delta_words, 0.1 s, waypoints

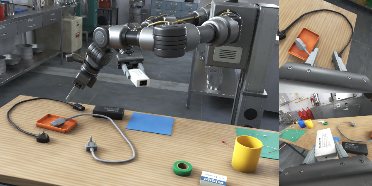R 14 405 1248, 33 37 -87, -94 4 -34, 55. L -230 468 1133, -52 85 6, 8 -2 100, 47. Camera 555, 3 36 93, 100 -7 0

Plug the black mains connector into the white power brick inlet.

R right 0 tipaway 0 close 10 L right 10 away 25 tipnear 1 cw 12 tipright 6
